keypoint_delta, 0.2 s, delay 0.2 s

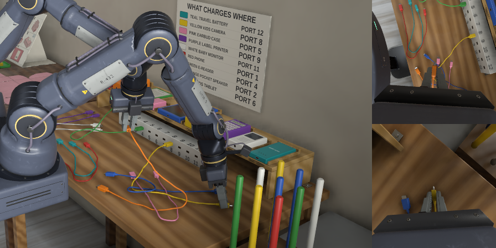R 140 681 1210, 26 97 -3, -10 0 -100, 11. L -135 513 1317, -13 93 35, 94 0 34, 11. Base. Camera 696, 2 35 94, 100 -5 0

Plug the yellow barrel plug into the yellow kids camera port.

R503473501499500488501500510 L500500500489500496510500504 B500500500
